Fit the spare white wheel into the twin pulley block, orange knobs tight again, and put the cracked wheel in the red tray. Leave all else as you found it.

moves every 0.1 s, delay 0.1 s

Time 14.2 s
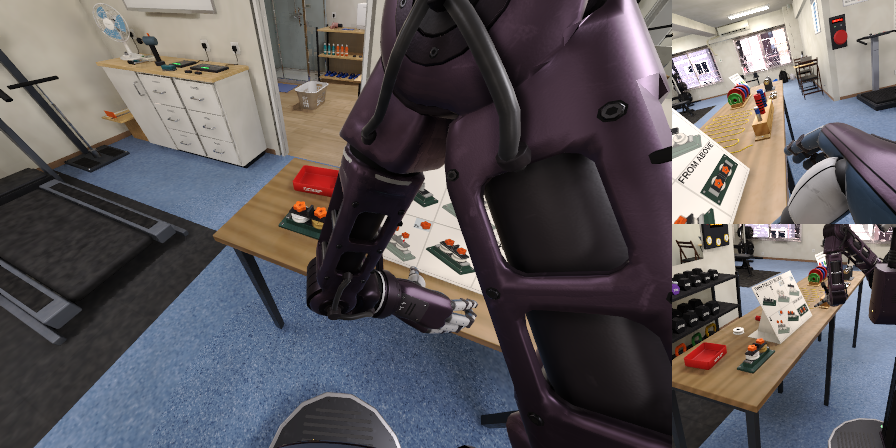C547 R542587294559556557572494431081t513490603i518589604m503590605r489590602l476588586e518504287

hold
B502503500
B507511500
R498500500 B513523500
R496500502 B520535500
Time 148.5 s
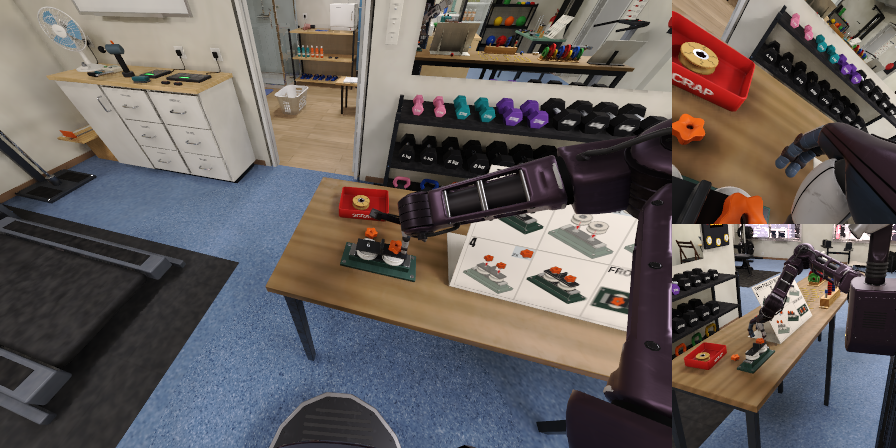C547 R544611340500600500552500585055t509501604i520568605m505568605r491534555l482533550e580529292

R491500496500498500500t509505500
R490500497t509505500
R490499499500498500500t509506500
R490499500t509506500
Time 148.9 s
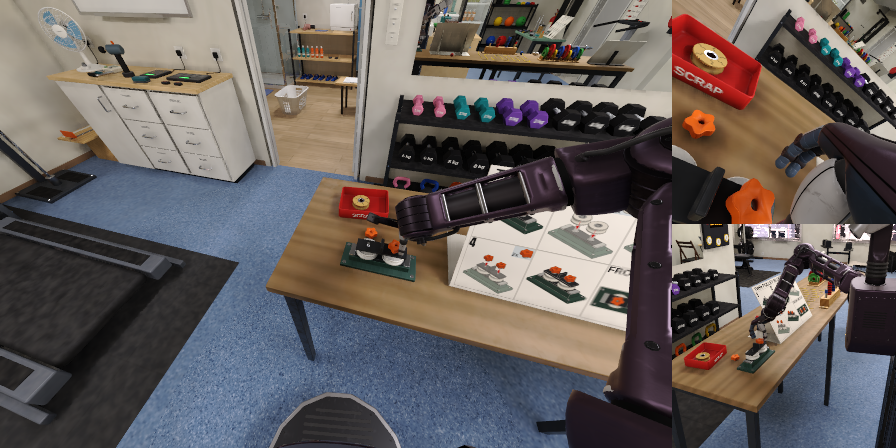C547 R541611338500600500550500587052t510504604i520568605m505568605r491534555l482533550e579529293

R490500502500498500500t510507500
R491500503t510508500
R492499505500498500500t509510500
R493499507t507511500
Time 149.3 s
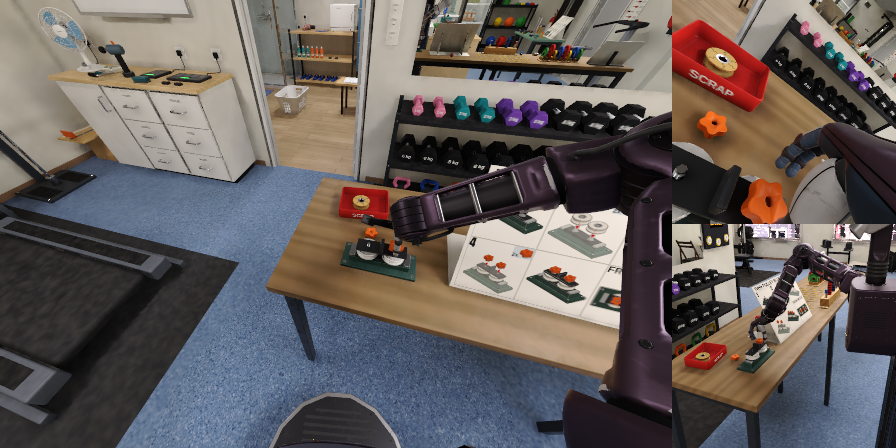C547 R539611339500600500547500588052t515504604i520568605m505568605r491534555l482533550e578529295

R494500507500498500500t504512500
R495500507t501513500
R496500507501498500500t499513500
R498500508t497512500
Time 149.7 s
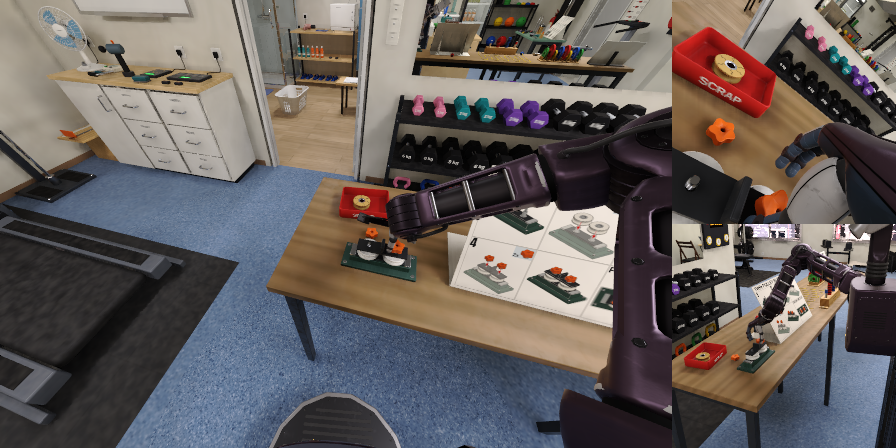C547 R537611341500600500545500589048t520508604i520568605m505568605r491534555l482533550e577530295

R499500508500498500500t496510500e504507500
R501500507500498500500t494508499e506509499
R502500506500498500500t493505499e506508499
R503499506500498500500t492503499
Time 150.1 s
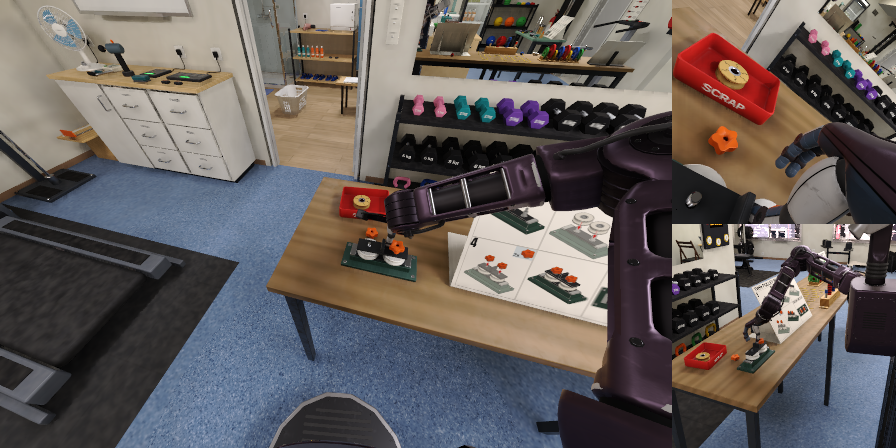C547 R536611343500600500542500591040t520515604i520568605m505568605r491534555l482533550e578532295

R504499505500498500500t491501500
R505500504500498500500t490499500e507504497
R506500503500498500500t490497500e509508497
R506501501500498500500t490495500e511510496
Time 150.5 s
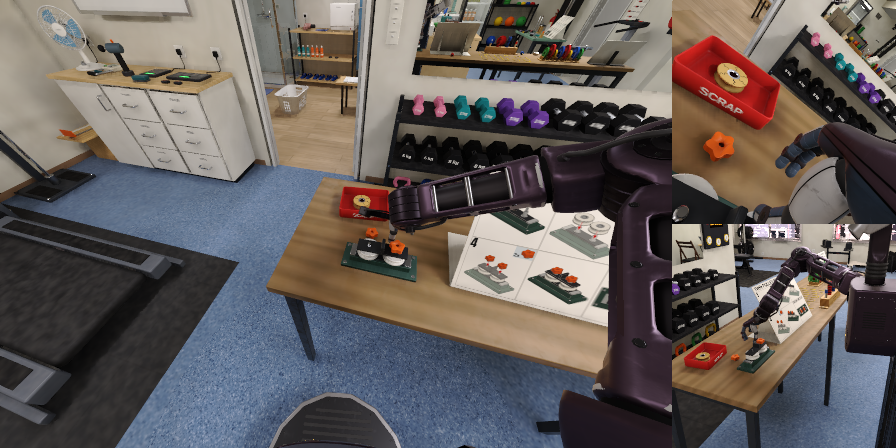C547 R538611346500600500540500592038t515517604i520568605m505568605r491534555l482533550e580534294

R507501499500497500500t491494500e511508495
R507501498t492492500
R506501496500497500500t493490499
R505501495t495489499
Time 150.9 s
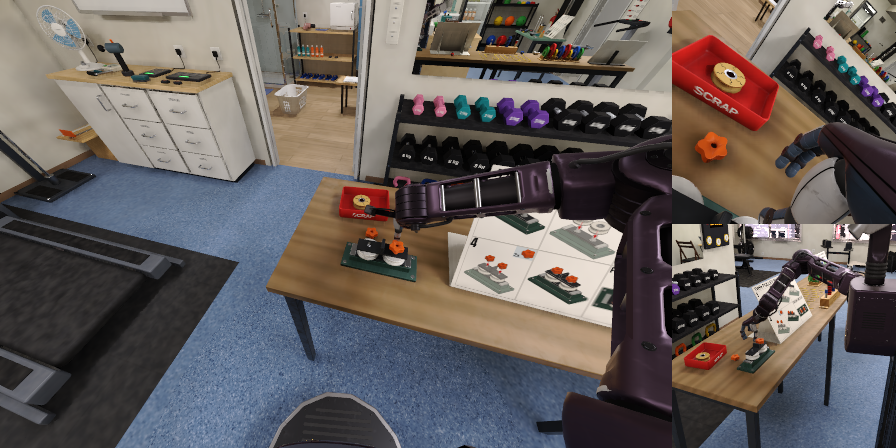C547 R540611347500600500538500593038t510517604i520568605m505568605r491534555l482533550e583535293

R504501494500498500500t497488499
R504500493500498499500t499487500
R502500492500497499500t501486500
R501501492500497500500t503486500
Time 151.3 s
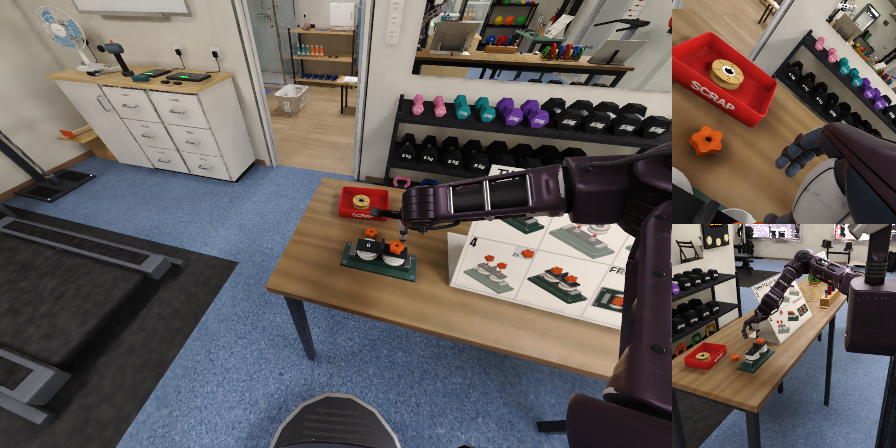C547 R542611345500600500535500594042t507514603i520568605m505568605r491534555l482533550e585535291

R499501492t504487500e509507495
R498500492500498500500t506489500e510510495
R497500492t508492501
R496500492501498500500t509496501
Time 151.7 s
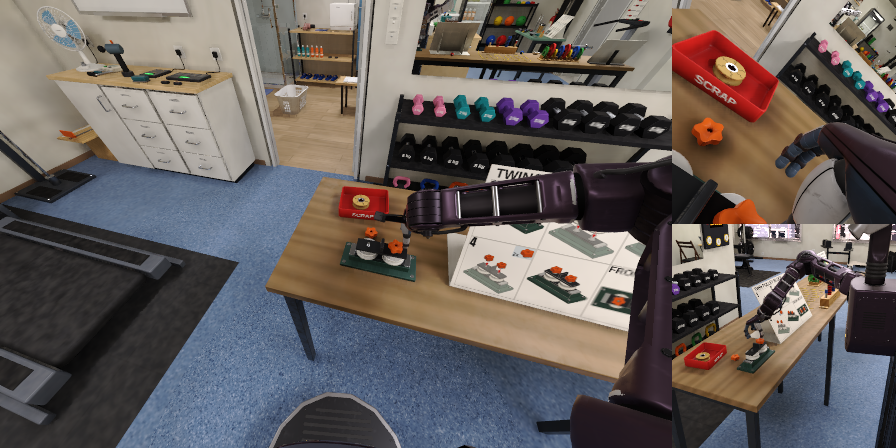C547 R543611343500600500532500595050t507505603i520568605m505568605r491534555l482533550e588538289

R494499492500498500500t509498500
R493499493500498500500t510501500
R492500494500498500500t510501500
R492500495500498500500t510503500
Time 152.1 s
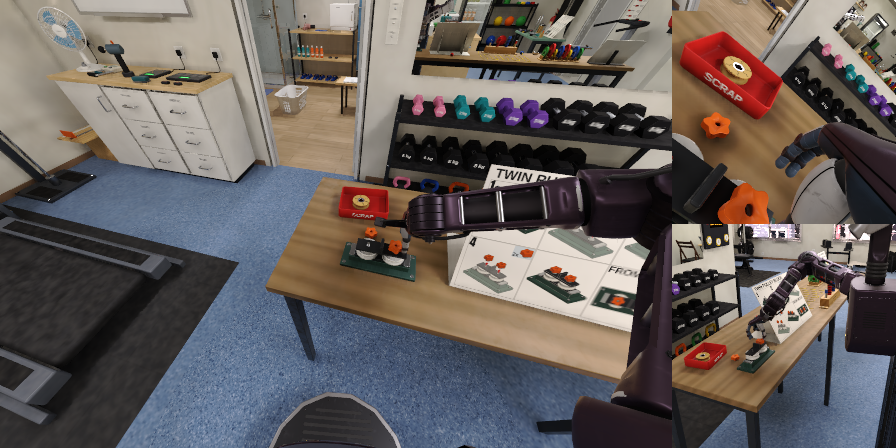C547 R542611340500600500529500596052t509504604i520568605m505568605r491534555l482533550e589538289

R491499497500498500500t510504500
R490499498t509505500
R490499500500499500500t509506500
R490499502500498500500t509508500
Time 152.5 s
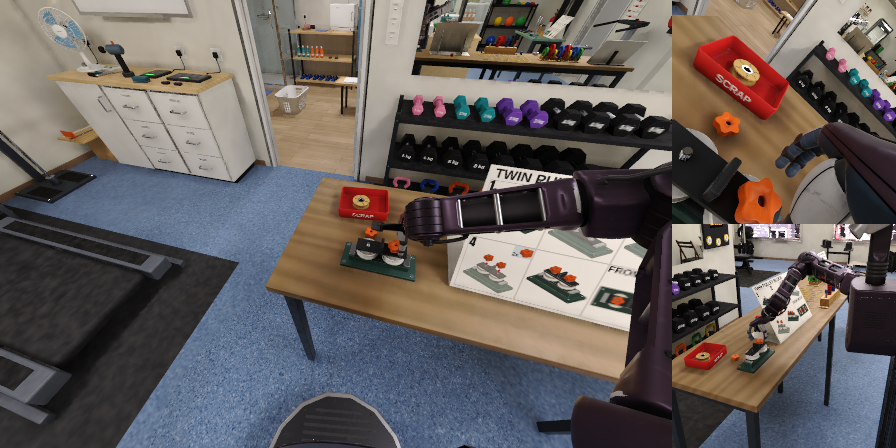C547 R539612339500600500527500596052t512504604i520568605m505568605r491534555l482533550e588538290

R491499503t508509500
R491500504501498500500t506510500
R492500500t503511500
R492499490t501512500
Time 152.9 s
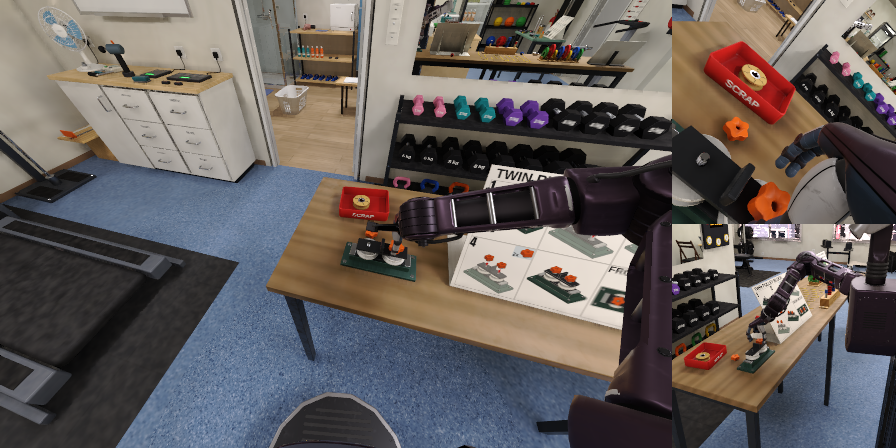C547 R536611339500600500524500597051t518505604i520568605m505568605r491534555l482533550e586538291

R495498486t496506501i500499500m500499500
R501499490t495507500i500494500m500495499r500500499l501500499
R505500496t495510498i499491499m500491498r500500498l501500498
Rt497500500i500499500m500499500r500500501l501500500
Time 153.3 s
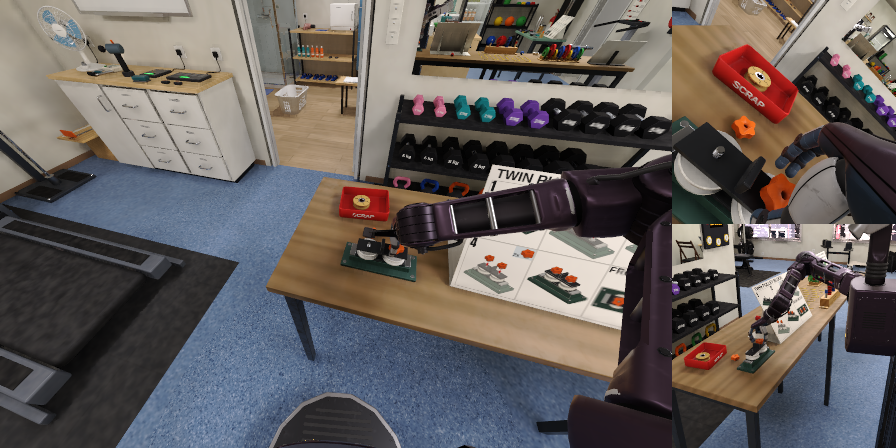C547 R536611335500600501524499597038t515515605i520565605m505566605r491534555l482533550e588538290

Rm500502501l500500501
Rt497495500
Rt498497500
R499499499500497500500t499499500
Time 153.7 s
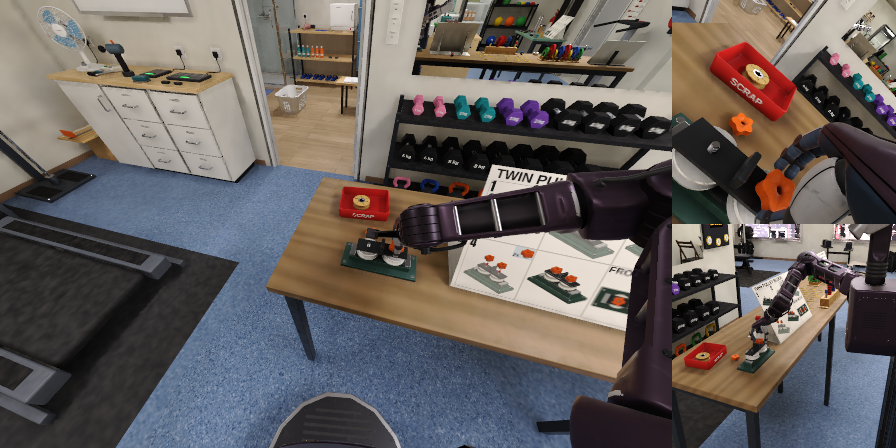C547 R536611335500600500524500597040t513513604i520565605m505566605r491534556l482533550e588538290

R499499499500481500500
R500499499499464500500t500502500m500499500e525507478
R500499499500455500500t501506500i500497500m500497500r500500499l500500499e529513474
R500499499500455501500t500505500i500495500m500495500r500499500l500499500
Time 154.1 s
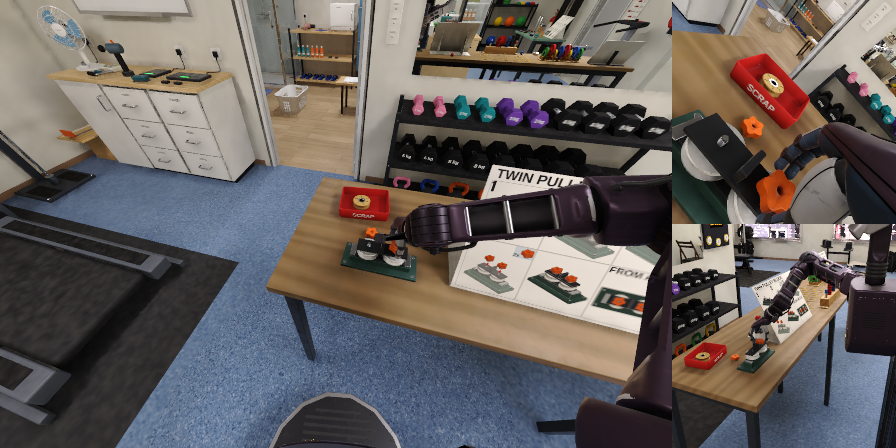C547 R537611335500600499492501600039t512513604i520565605m505565605r491534556l482533550e596540283

R499499500501468501500t500503500i500496500m500497500l501500500e513504486
R499499501501484501500t500506499i500497500m500497499r500500499l500500499
R498499500500495500500t501511498i499496499m500495499r500500498l501500498e505507496
R499500499500502500500m500496499r500500497e503508498
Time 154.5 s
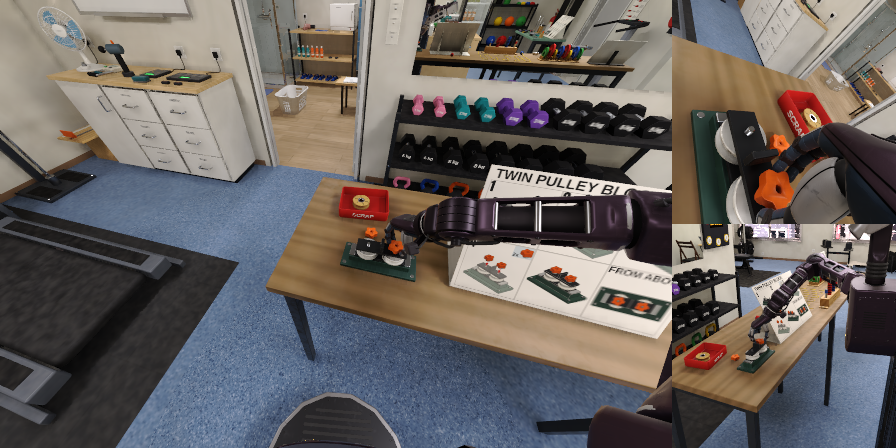C547 R537611336500600500456500590031t513517604i520561605m505561605r491534555l482533550e599542280

R499500499500521500500l501500498
R499500500500542500500t501511498i500496499m500497499r500500498l501500498
R498500500500555500500t501512497i500493499m500494498r500500498e477503526
R498500500500557500500t502514497r500500498l500500498e462485534
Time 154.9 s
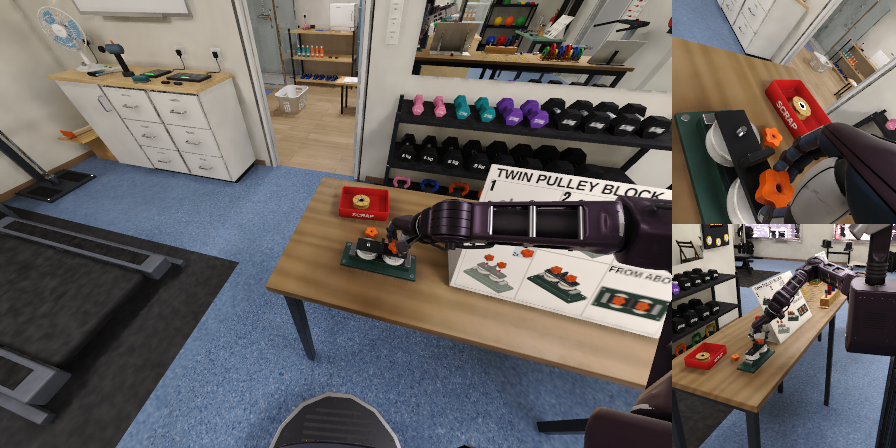C547 R537611335500600500492500600029t512519604i520561605m505560605r492533552l483533547e595545285

R498500501500557499500t503515497i499493499m499493498r500500498l500500498e449470537
R499499501500557499500r500500498e440463534
R500499500500557498500t506515497r500500498l500501498e437463527
R501499500500555498500t508516496i499495499r500501498e439468520
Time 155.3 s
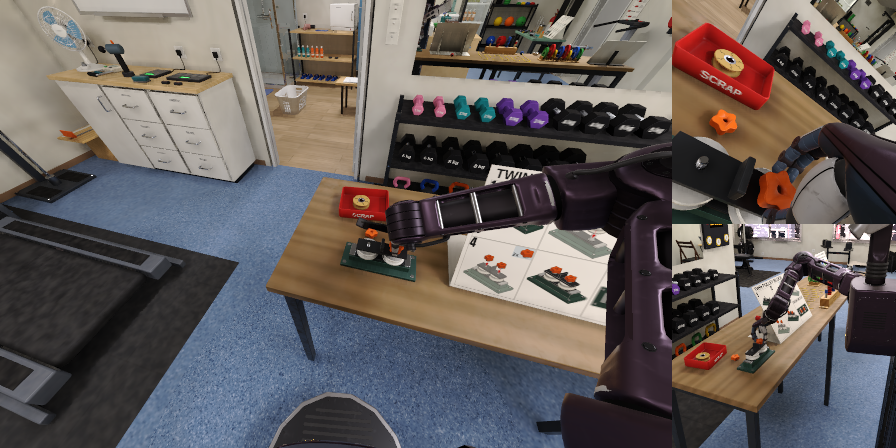C547 R536611335499600500563501577029t508518604i520559605m505560605r492533550l482533545e574532298

R501499500500539498500e457479511
R500498500500519499500t510516496r500501499l500501499
R500499501500506500500e492495501
hold
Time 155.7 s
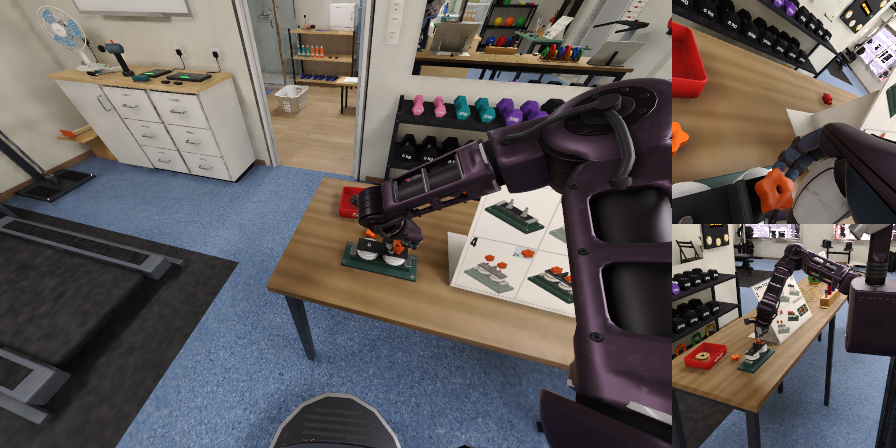C547 R537611335500600500591500542027t507519604i521559605m505558604r492534548l482534544e563527301

Rt512515497i498494499r500501499l500501499
hold
hold
R499500500
hold
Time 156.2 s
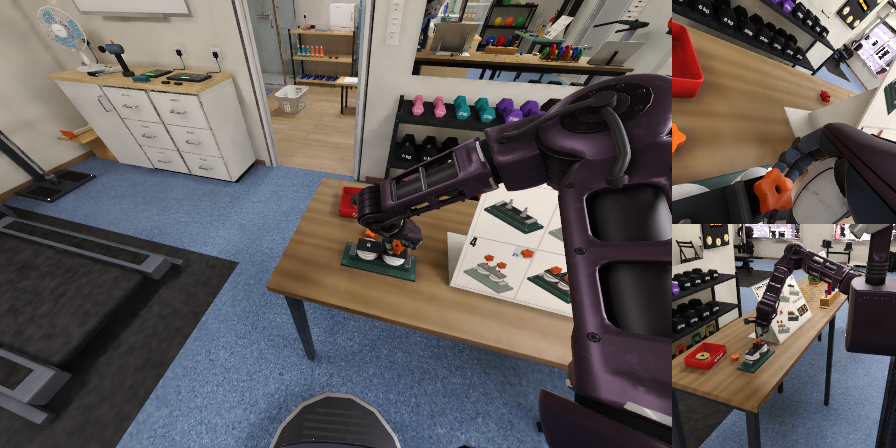C547 R537611335500600500591500541027t508519604i520559605m505558604r492535547l482535543e562527301

hold
hold
R499500500
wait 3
Rt509511498i499495499m500497499r500501500
R499499501t503503500i500499500m500499500r500501500
R499499502t500499500i500501500m500501500r500499500e495496500
Rt500497500i500504500m500503500r500499500e495496500
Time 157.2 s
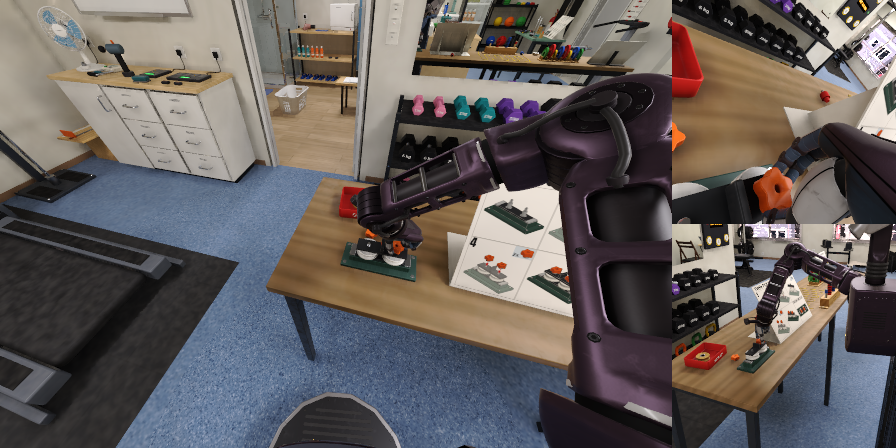C547 R537611335500600500591500541028t508518604i520560605m505558605r492536547l482535543e562526300

R499499502t501495500i500506500m500506500
R499499501t504494500i500506500m500507500r500500502l500499501
Rt505494500r500499505l500498504
Rt504497500m500503501r500499504l500499503
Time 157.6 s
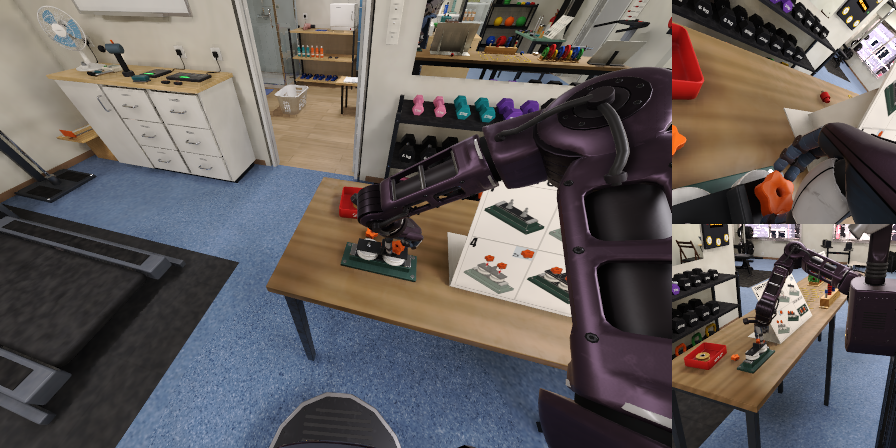C547 R537611335500600500591500541040t510512604i520565605m505565605r492535548l482535543e561525300

Rt502500500l501499505
Rr500500502e496497500
R499497499l501499503e495492498
R499490499e492485495
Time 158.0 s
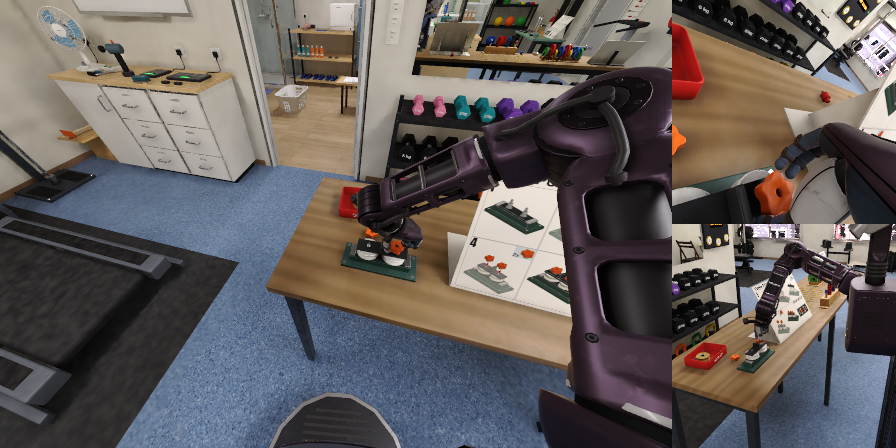C547 R537611335500600500591500541043t513511604i520566605m505567606r492534552l482533548e560524300

R498482499500498500500t500498500i500503500m501503500r500500502l500500501e493479492
R498479501500492500500l500500501e498479490
R497482503500485500500
R496488507500481499500m500501500r499500501
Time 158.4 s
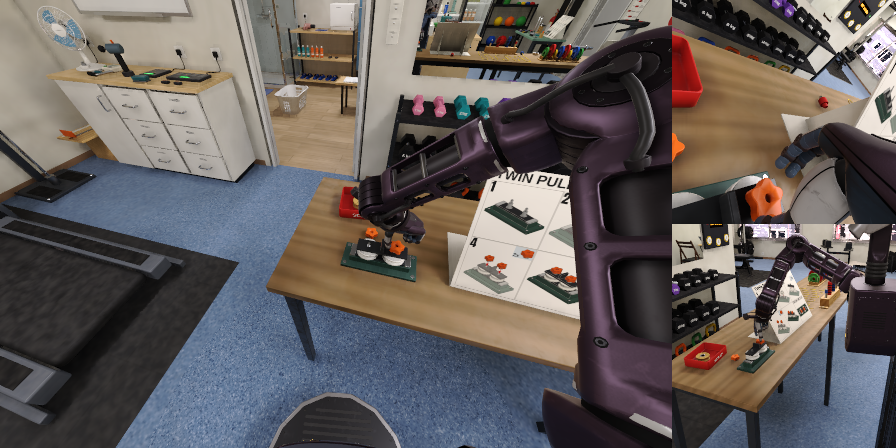C547 R537605336500600500588500548046t513510604i520569605m506569605r492534554l482533550e559517297

R494493512500480500500
R493497514500480500500r500500501
R492498515500480500500e512506499
R492498515500480500500e516511500
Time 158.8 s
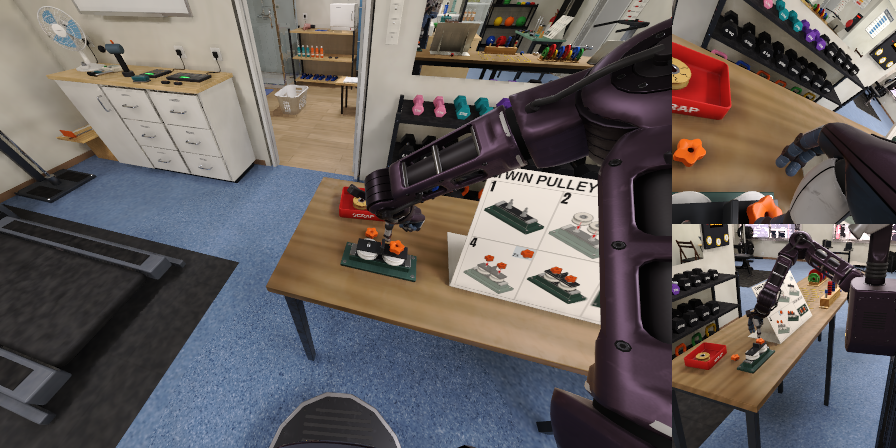C547 R535602341500600500572500570047t513510604i520569605m505570605r492534555l482533550e562517295

R492498516500479500500e519515501
R492498516501479500500e521519501
R492500515501480500500e522522501
R492500515501480501500e521524501
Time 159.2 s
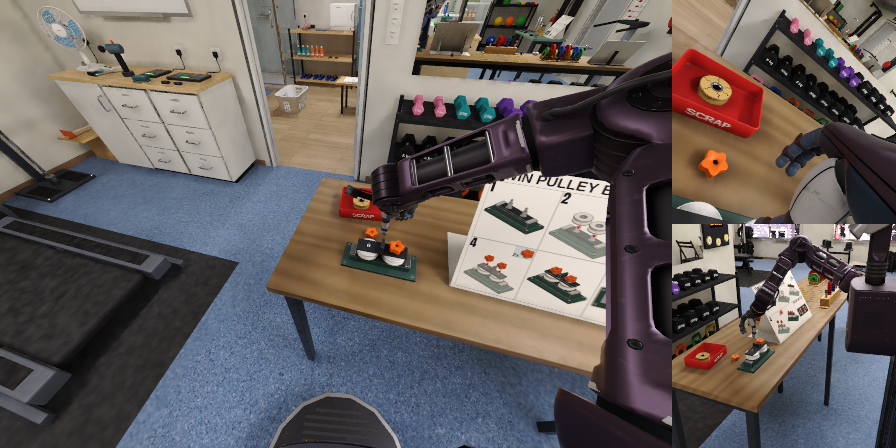C547 R532602347501600500549500587047t513510604i520569605m505570605r492534555l482533550e570524296

R493500516500480501500e516519500
R493501516500480500500
R492501515500480500500
R492501514501479500500
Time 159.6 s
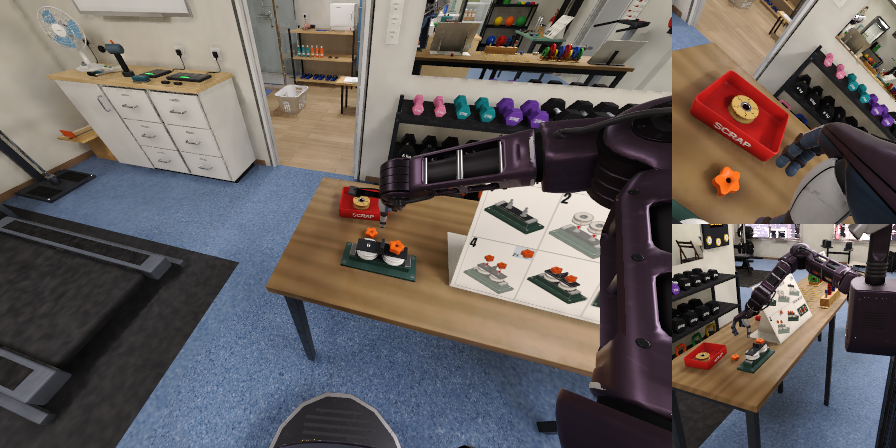C547 R529602354500600499523500597047t513510604i520569605m505570605r492534555l482533550e574529296

R493503513501479501500e508512500
R495506511500480501500e511518500
R496508509500480500500
R496510506501480500500
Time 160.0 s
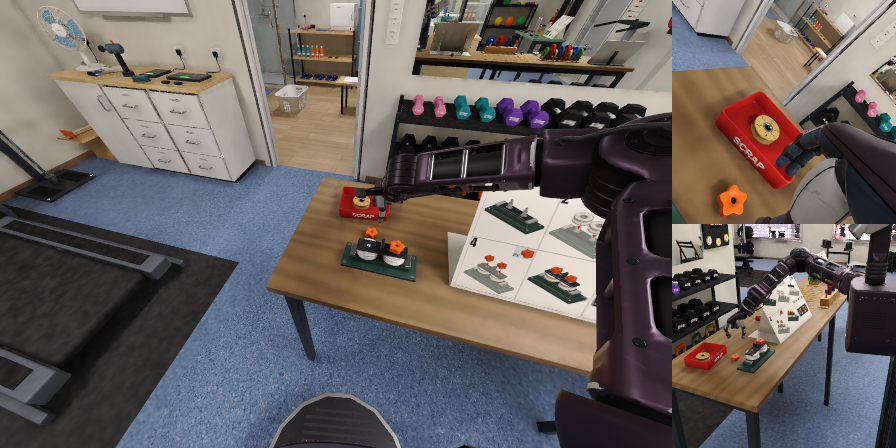C547 R527604359500600499494501600047t513510604i520569605m505570605r492534555l482533550e577535296

R496512504501480500500
R498514501500480500500
R499516500500479500500
R499517500500480501500
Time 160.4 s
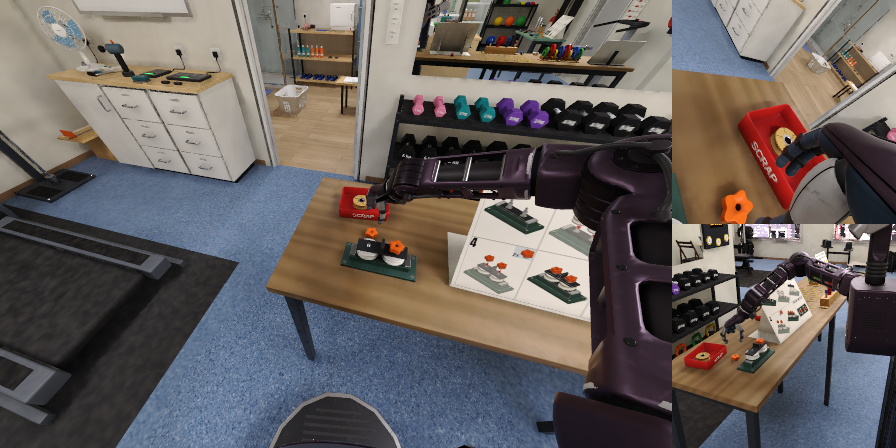C547 R526609361500600500466500594047t513510604i520569605m505570605r492534555l482533550e579539297

R499518499500482501500
R499519499500487500500
R499518499501493500500
R499511499
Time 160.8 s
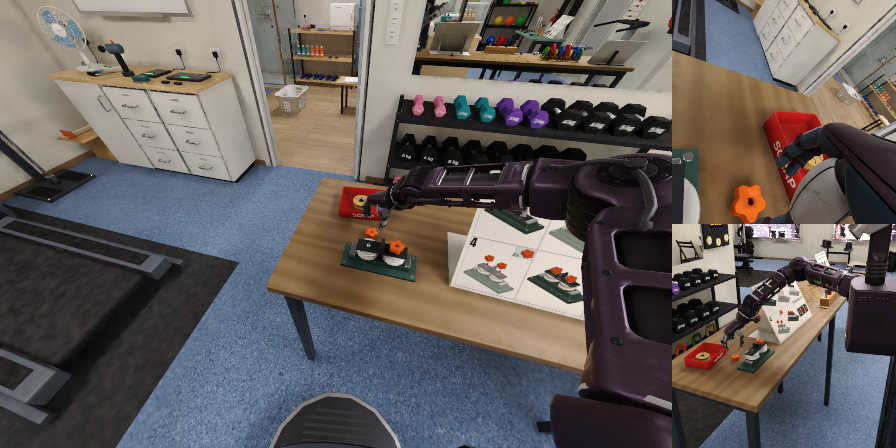C547 R526617361500600500447500585047t513510604i520569605m505570605r492534555l482533550e579545297

R499504499500499500500
hold
hold
R499500499
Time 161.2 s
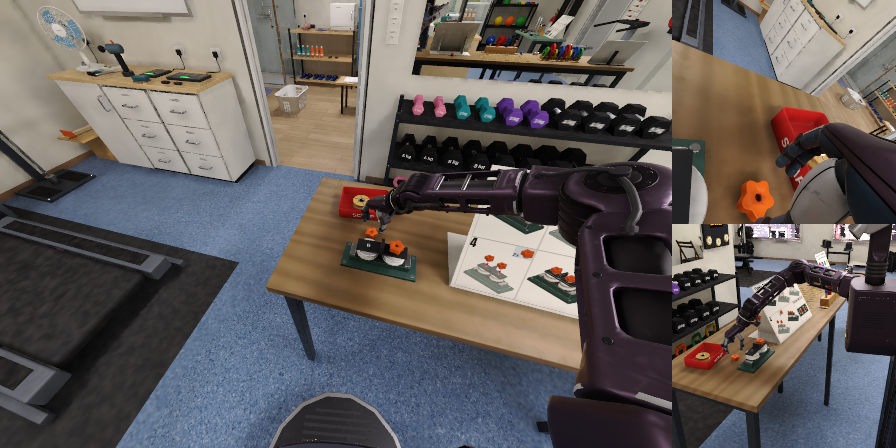C547 R526619361499600500445500584047t513510604i520569605m505570605r492534555l482533550e579546298

R498504499
R498509498500499500500t500501500m500499500
R498513498t500506500i500497500m500497499r500500499
R498515499t500501500i500499500m500499500r499500500
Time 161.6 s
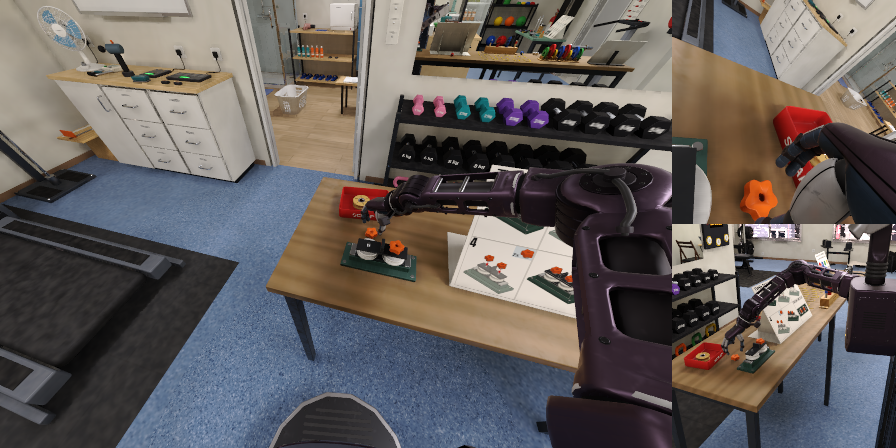C547 R526621361499600500445500583047t513510604i520569605m505569605r492534555l482533550e579547298

R498514499t500506500i500497500m500497500r500500499
R499511499t500499500i500499500m500499500r500500501
R499506499
R499502499
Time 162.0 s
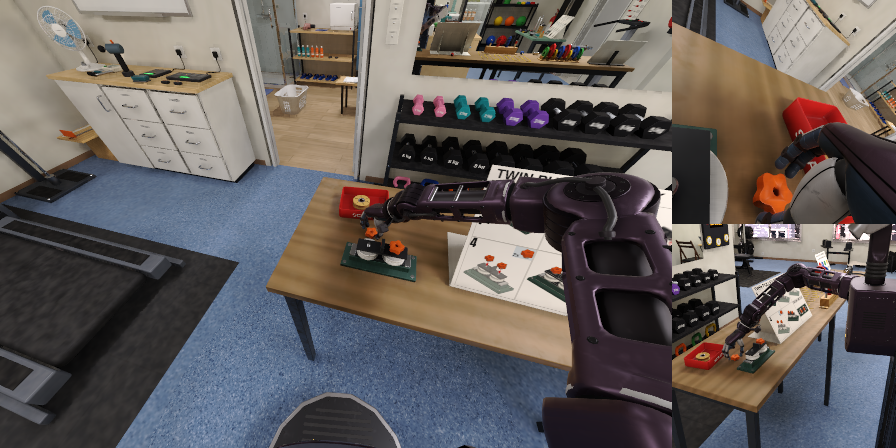C547 R525627361499600499445500583041t513514604i520567605m505566605r492534555l482533550e578550299

hold
Rt500506500i500494500m500494500
Rt500512500i500488500m500488500
Rt500509500i500491500m500491500
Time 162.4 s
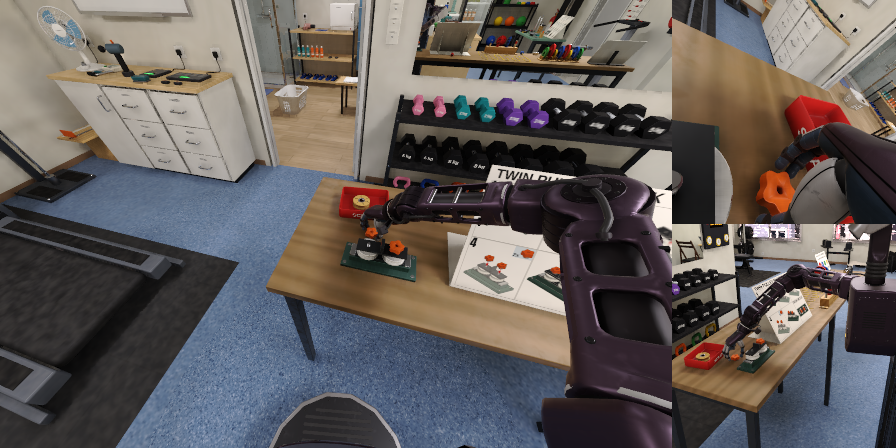C547 R525627361499600500445500583037t513514604i520564605m505564605r492534556l482533550e578551299

Rt500504499i500499499m500499499r500500499
Rt501510498i499498499m500499499r500500498l500500498
Rt502515496i499496498m500496498r500500497
Ri499494499l501500498
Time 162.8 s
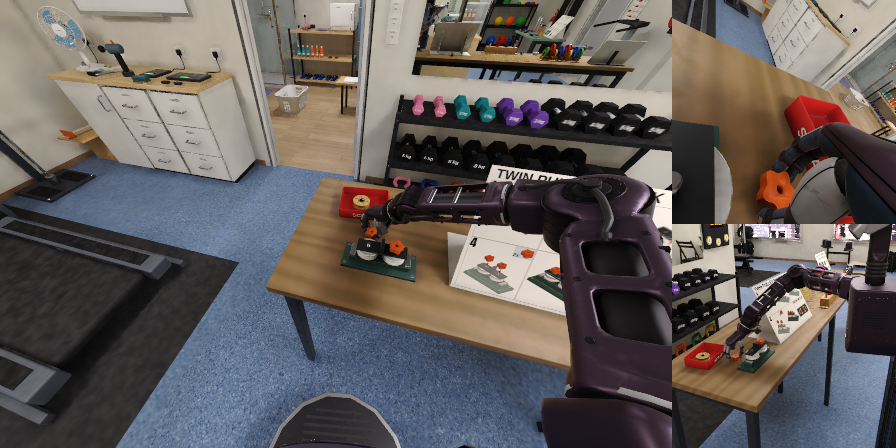C547 R525627361499600500445500583030t513518604i520561605m506561605r492534555l482533549e578551299

Rt501514497i499491499m499492498r500500498l501500498
Ri499491498r500500498
Rr500500498l500500498
Rt500509499i499494499m500495499r500500498l500500498
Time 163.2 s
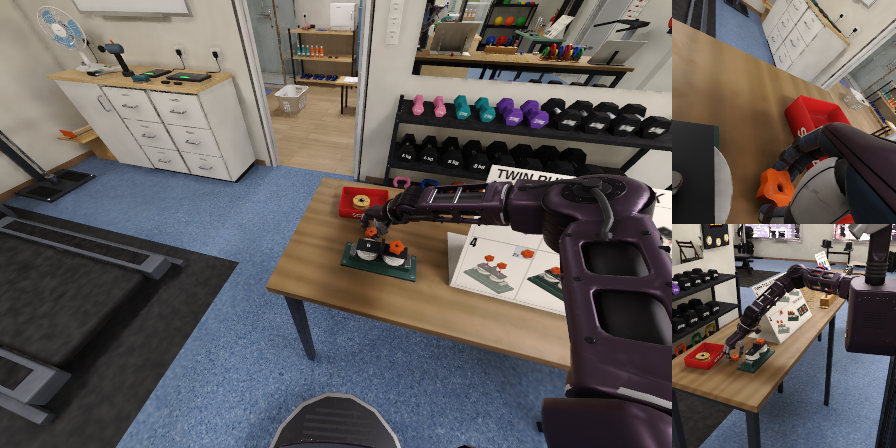C547 R525627361499600500445500583029t513519604i520560605m505560605r492533552l483533547e578551299

Rt500510498r500500498
R499495499r500500498l500500498
R499487499r500500498l500501498e501491499
R499476500e502482497
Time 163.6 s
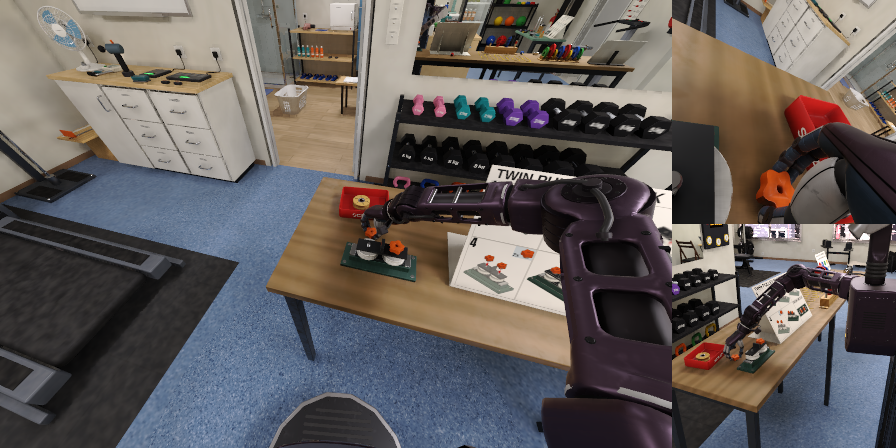C547 R525626361499600500445500583029t513518604i520560605m505560605r492533550l482533545e578549298

R499467499500499499500
R498459497500498499500r500501499l500501499
R497455492500497500500
R495461481500496500500
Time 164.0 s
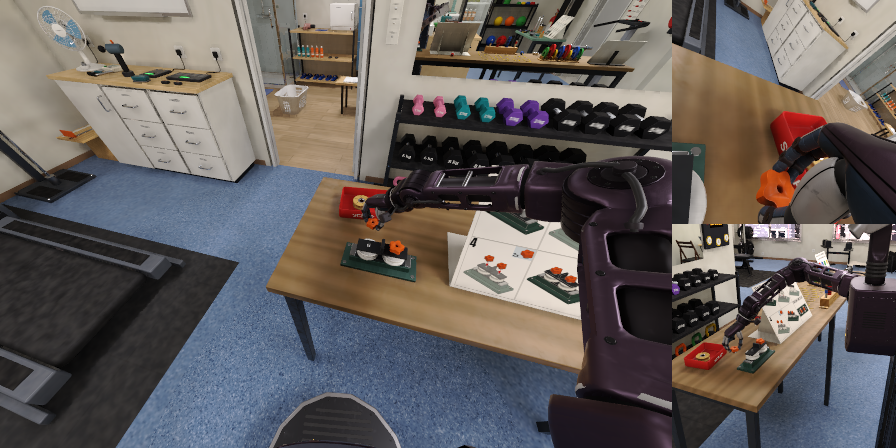C547 R525613360500600500443500582029t513519604i520560605m505560605r492534548l482534543e580540296

R491477464500495500500
R488492455500495500500t500512497i500493498m500494498r499501499l500501500
R488500455500496500500t500514497
R491505467499497500500i499492498m500493497
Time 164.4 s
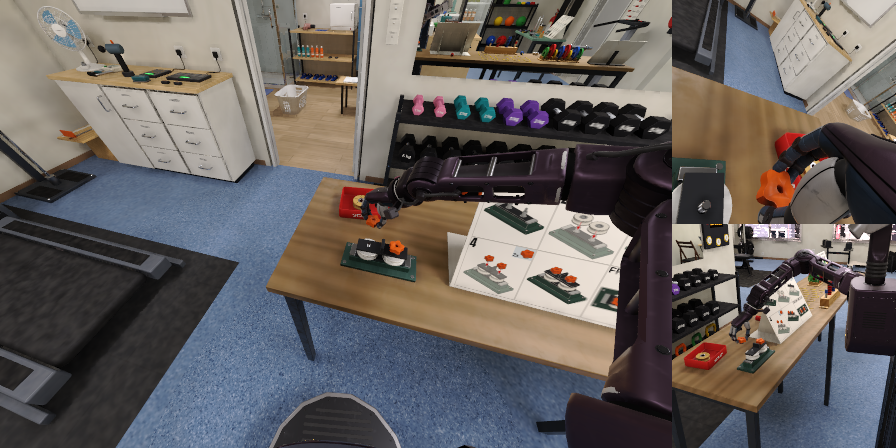C547 R522604347500600501438499579029t512519604i520560605m505560605r492535547l482535543e586535290

R494509481499498500500t501515497i499493499m500493498r500501500e503502498
R496510492e499501501
Rt501510498i499495499m500496499e499501501
hold
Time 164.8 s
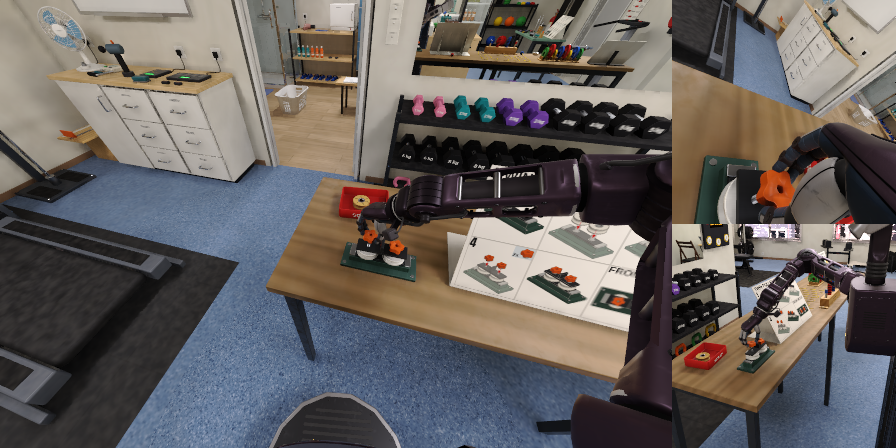C547 R520607340500600500436500577029t512519604i520560605m505560605r492536547l482535543e587535290

hold
hold
hold
R499502499
R500505498
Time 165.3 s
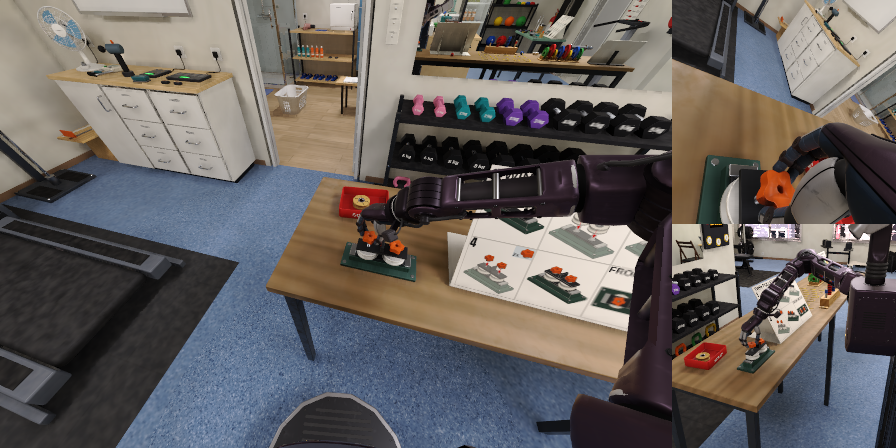C547 R520608340500600500436500577029t512519604i520560605m505560605r492536547l482536543e587535290

R500506498
R499506497500503500500
R498504497499522499500e503520503
R498502498500543499500e495521509
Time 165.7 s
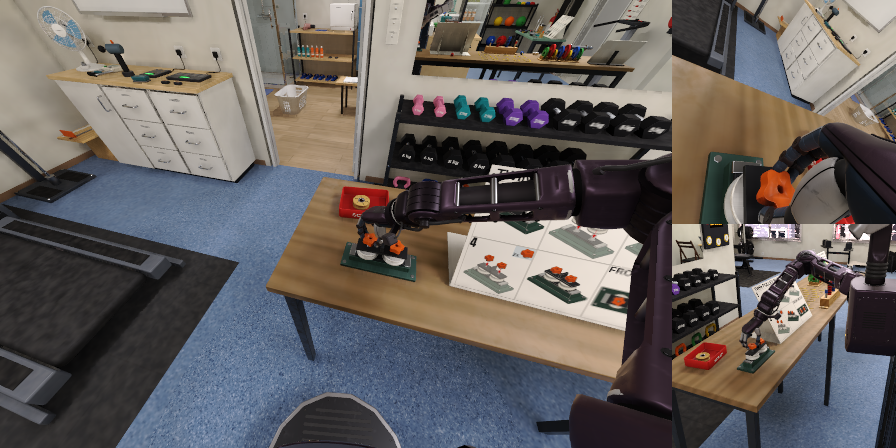C547 R520610339500600500439500579029t512519604i520561605m505560605r492536547l482536543e587539291

R499500499501556500500t502511498i499493499m500494498
R498500499501560500500t503512498m500493498e466496523
R498500499500560500500t503514497i499492499m500492498e448476526
R498500499500559499500e434464524
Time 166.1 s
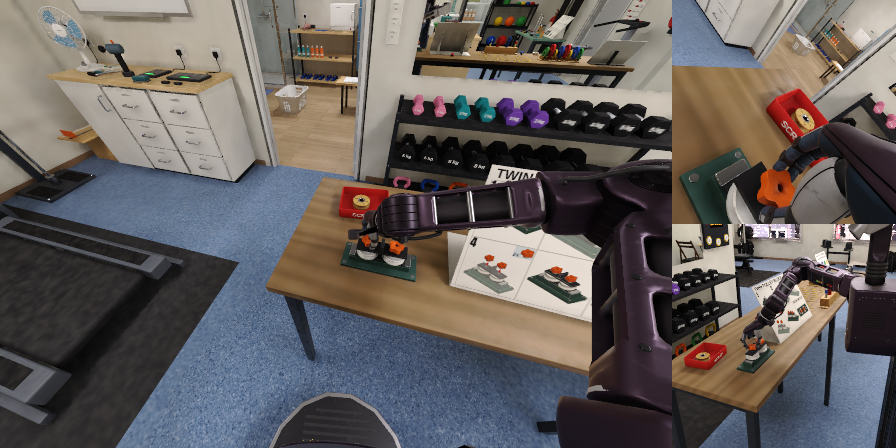C547 R520610339499600499510501600029t511519604i520561605m505561605r492536547l482536543e575539298

R498500499500560498500i499492498e428463518
R499500499500556498500e430468510
R499499500500539499500e450479504
R499499500500520499500
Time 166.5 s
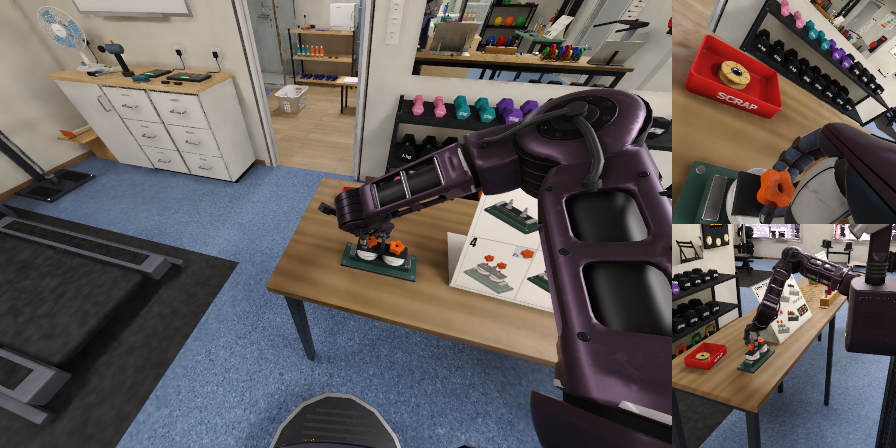C547 R520610339500600500576500565028t512519604i520560605m505560605r492536547l482536543e552526303

Re489496500
hold
Rt502509498i499495499m500495498
hold
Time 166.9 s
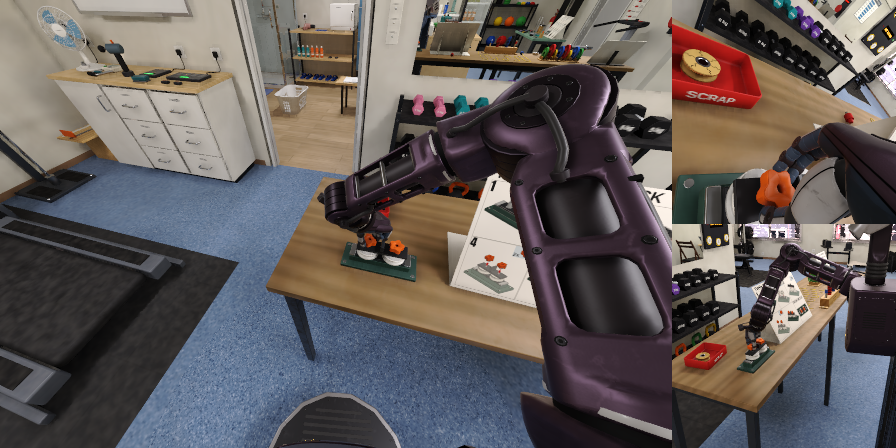C547 R520610339500600500583500556028t512519604i520560605m505560605r492536547l482536543e549525303

hold
R501499505501499500500t501505499i500497499m500498499
R503499510t500501500i501500500m500500501
R505500513500498500500t501499500i500503500m500503500
R507501513t502500500i500507501m500506501
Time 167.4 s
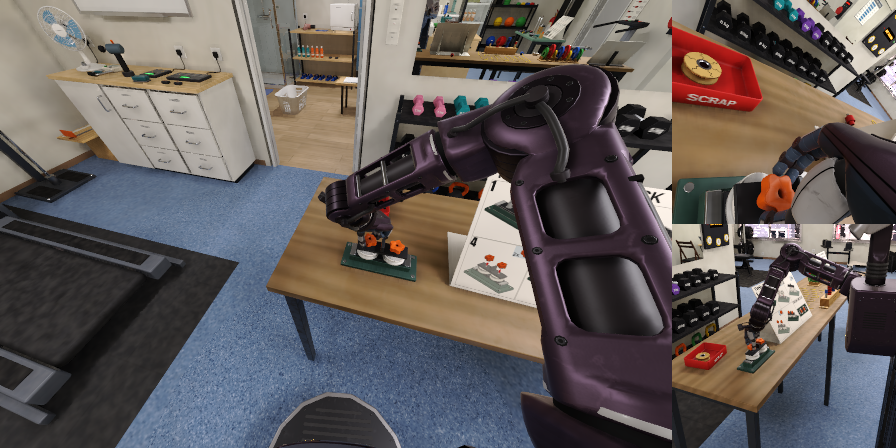C547 R521610342500600500582500558034t510513605i520559605m505559605r492536547l482536543e550526304

R508501512500498500500t502498499i500509500m500508500r500500501l500500501
R508500510t502502499i500506500r500499504l500498504
R507500508501498499500t501505500m500504500r500499503l500499503
R506500506501498499500t500509500i500501500r500499505l501498504
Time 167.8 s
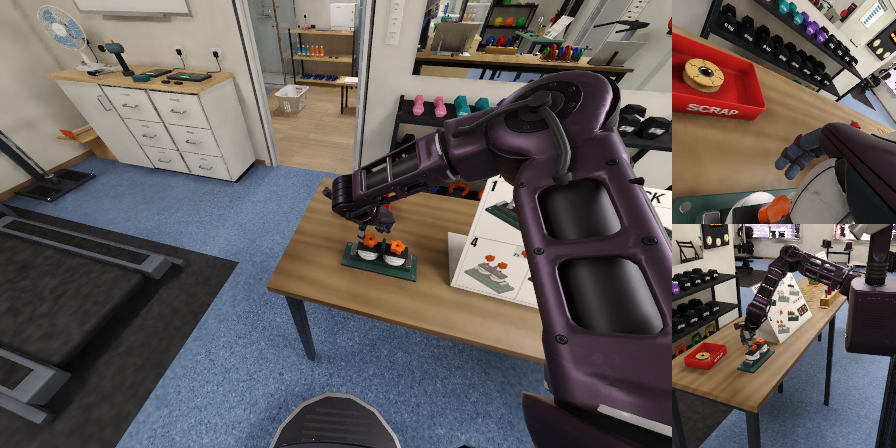C547 R523610346499600500580501559052t514503604i520568605m505567605r492535550l482534545e551527303

R507500505500498499500t498510500r500499504l500500502
R507500504500498500500t497512500r500499504
R508500502500498500500t496512500r500500502l500500501
R508500500500498500500t495510499r500500502l500500501
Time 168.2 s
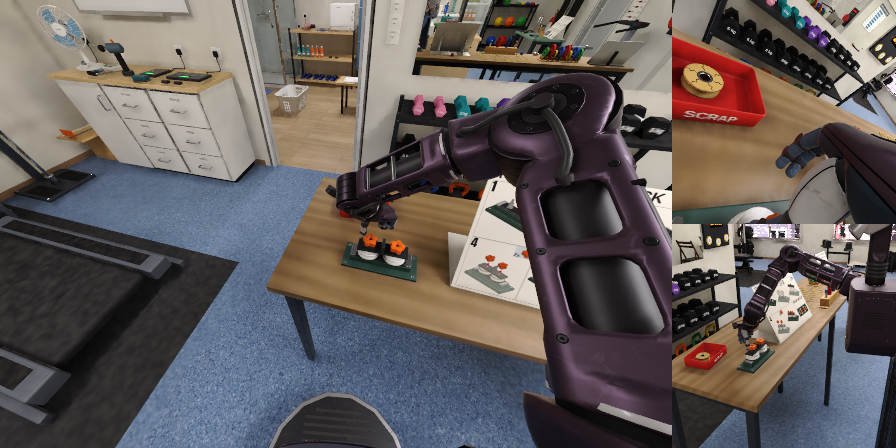C547 R525610348500600500579500562047t517509604i520568605m505568605r492534554l482534548e553527303

R508500499500498500500t493507499r500500501l501499502
R507500497500497500500t492503499
R506500496500497499500t492499500
R506500495500497499500t493496500
